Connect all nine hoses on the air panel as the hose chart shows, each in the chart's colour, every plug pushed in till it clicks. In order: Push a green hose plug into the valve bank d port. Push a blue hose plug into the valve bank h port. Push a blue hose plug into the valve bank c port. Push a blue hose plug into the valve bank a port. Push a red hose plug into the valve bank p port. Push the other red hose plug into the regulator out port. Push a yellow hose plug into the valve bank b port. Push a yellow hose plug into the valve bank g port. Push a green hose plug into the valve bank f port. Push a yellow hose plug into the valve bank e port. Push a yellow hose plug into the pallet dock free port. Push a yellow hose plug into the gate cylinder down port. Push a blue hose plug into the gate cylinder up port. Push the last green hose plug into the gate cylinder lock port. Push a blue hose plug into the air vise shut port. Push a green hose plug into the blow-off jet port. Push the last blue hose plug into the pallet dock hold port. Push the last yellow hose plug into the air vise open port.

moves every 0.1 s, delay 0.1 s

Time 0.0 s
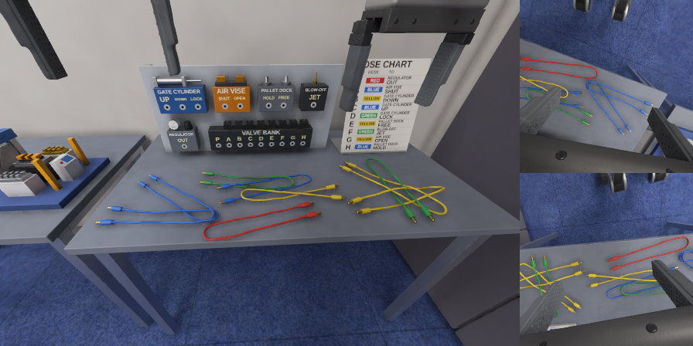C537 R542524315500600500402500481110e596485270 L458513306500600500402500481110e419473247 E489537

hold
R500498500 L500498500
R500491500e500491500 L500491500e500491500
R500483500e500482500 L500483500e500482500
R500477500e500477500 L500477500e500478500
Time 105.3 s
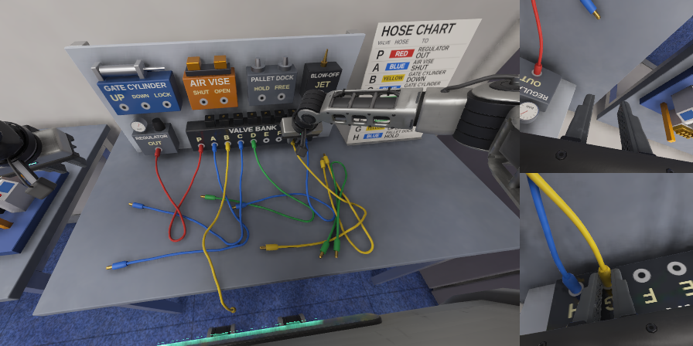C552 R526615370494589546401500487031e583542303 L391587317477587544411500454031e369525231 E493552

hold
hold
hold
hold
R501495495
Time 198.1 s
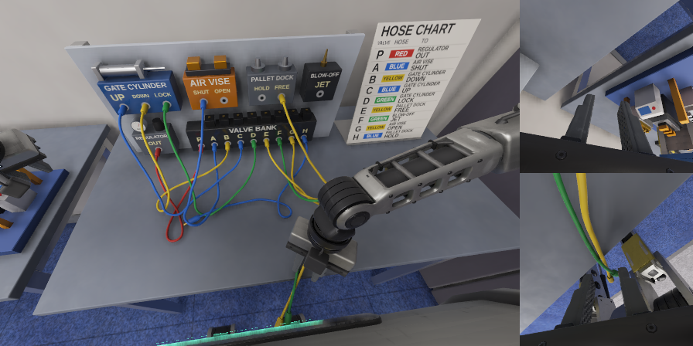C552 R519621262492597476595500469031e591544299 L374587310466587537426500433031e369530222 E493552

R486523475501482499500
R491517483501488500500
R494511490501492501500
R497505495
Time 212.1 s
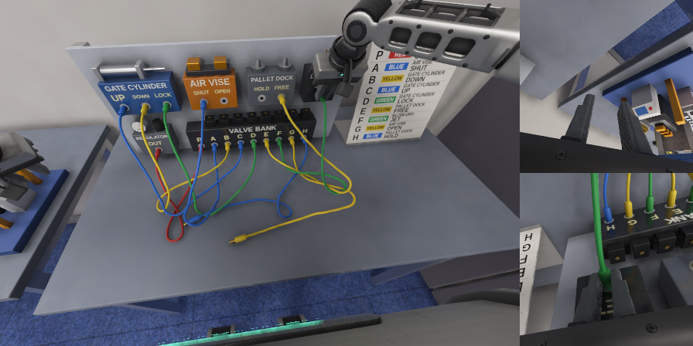C552 R541576372494590544401500488013e595525297 L374587310466587537426500433031e369530222 E493552

R500500498501499500517
hold
hold
hold
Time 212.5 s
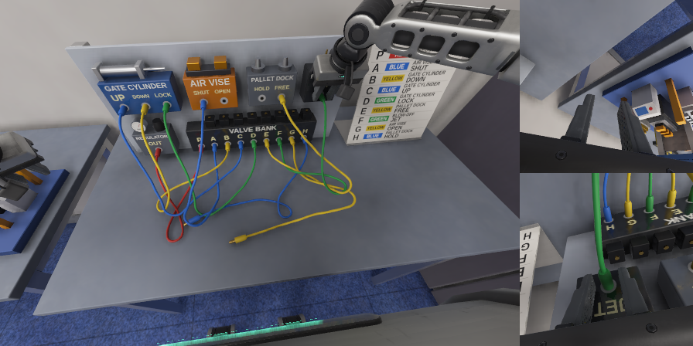C552 R541576372494590544401500487030e596525297 L374587310466587537426500433031e369531222 E493552

hold
hold
R501494495
R501488489
R500484480500499500500
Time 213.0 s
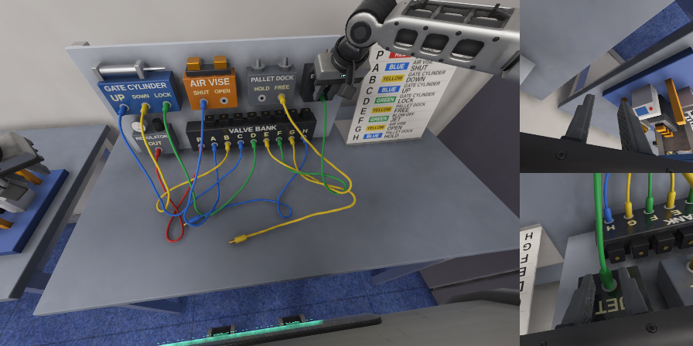C552 R542574370494590544401500487030e597524296 L374587310466587537426500433031e369530222 E493552

R498483472500497500500
R493485465500492500500e517492485
R486489459499487500500e515493486
R479496457499482500500e511497489
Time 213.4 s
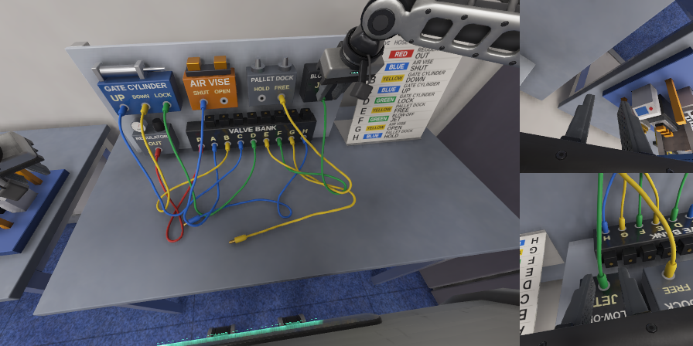C552 R537567353488590543404500473030e604521290 L374587310466587537426500433031e369530222 E493552

R474502456499478500500
R471507457498476499500
R470510458498474499500
R468515460499472499500
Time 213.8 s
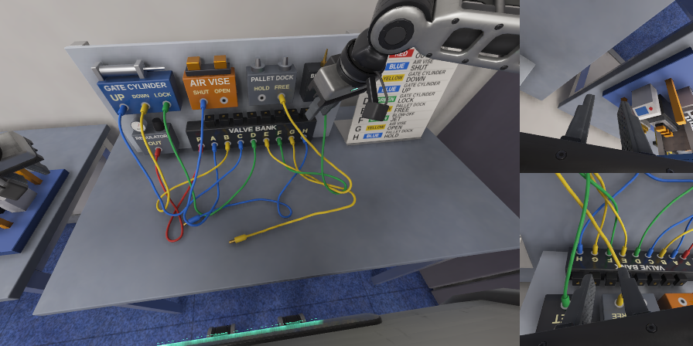C552 R525570335475590534420501440030e606522288 L374587310466587537426500433031e369530222 E493552

R468518462499470499500
R467522466498468499500
R467525471498466499500e485509514
R467527479499464499500e480508517
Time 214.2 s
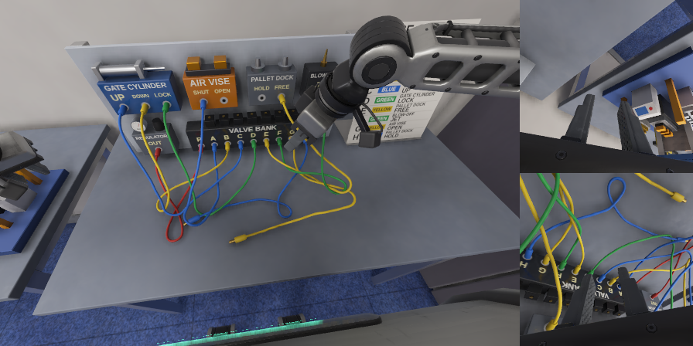C552 R513579322465592520452500412030e602526293 L374587310466587537426500433031e369530222 E493552

R468528487499463499500
R471532493499465499500
R476535498500469499500
R482539501500475499500
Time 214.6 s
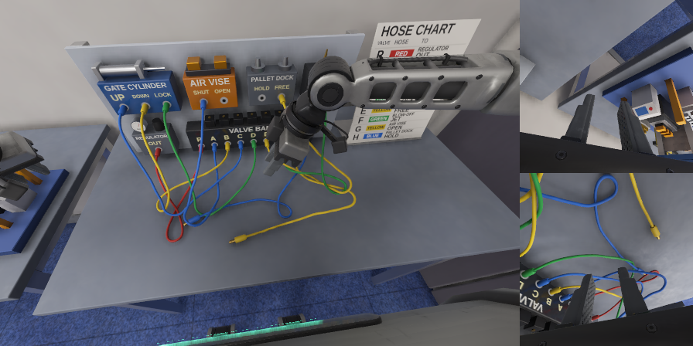C552 R499595318462592498506500400030e591532300 L374587310466587537426500433031e369530222 E493552

R487543503500481499500
R491542503501487500500e483520506
R494537502501492500500e488517503
R497527502501495500500e491512502
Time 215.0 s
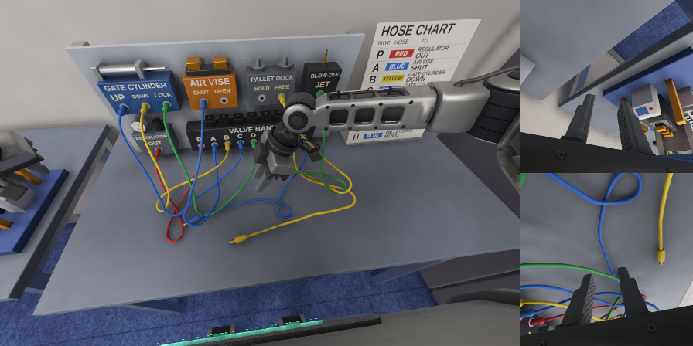C552 R496610319464593491522500403030e583541303 L374587310466587537426500433031e369530222 E493552

R498517501
R499508500500499500500
hold
hold
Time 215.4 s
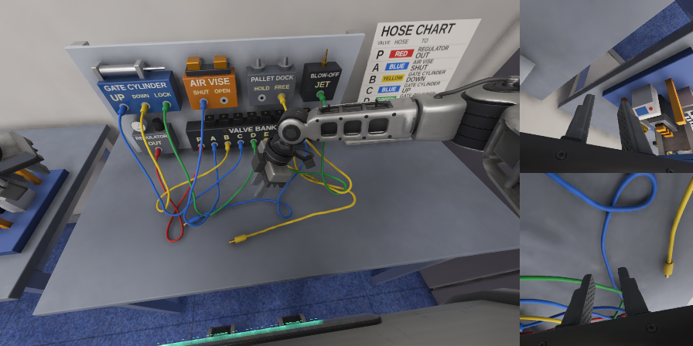C552 R495615319464593490525500403030e581543304 L374587310466587537426500433031e369530222 E493552

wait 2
R494507499500500500495
R488514498500500500490
R485520497
R486521497
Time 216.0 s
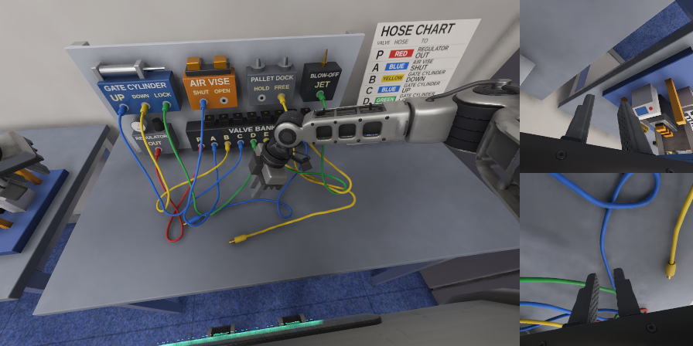C552 R491620319464593490525500403020e577546305 L374587310466587537426500433031e369530222 E493552

R492520498
R497517499
R499513500
R500509500
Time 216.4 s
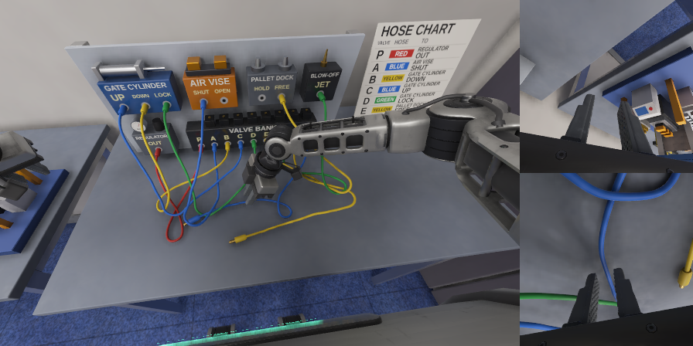C552 R489627318464593490525500403020e574551304 L374587310466587537426500433031e369530222 E493552

hold
hold
R500500500500500500486
hold
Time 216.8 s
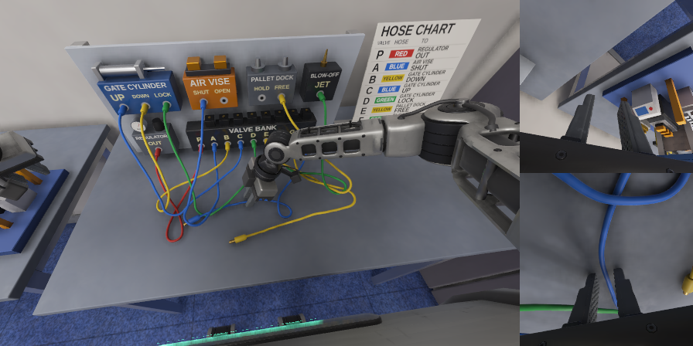C552 R489628318464593491525500403015e573551304 L374587310466587537426500433031e369530222 E493552

hold
hold
R500500500500500500497
hold
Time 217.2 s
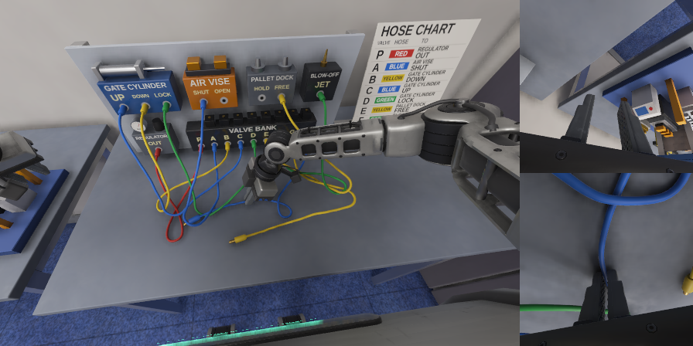C552 R489628318464593490525500403005e573551304 L374587310466587537426500433031e369530222 E493552

hold
R507493498500503500507
R516487495500505500500
R528487492500508500500e531487492
R537491489500512500500e539487486
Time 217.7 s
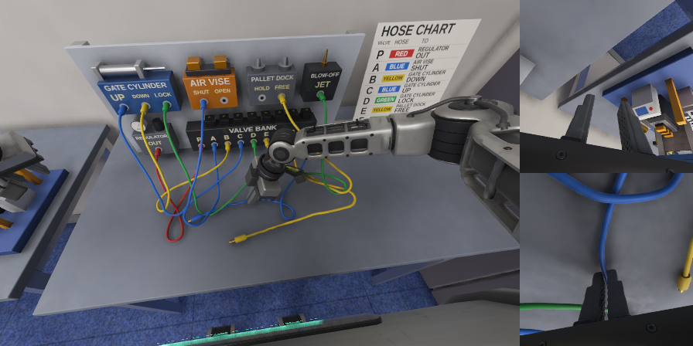C552 R494625317463593493520500402006e581548303 L374587310466587537426500433031e369530222 E493552

R542493487500513500500
R543495486500513500500
R542498485500513500500
R541501483500513500500
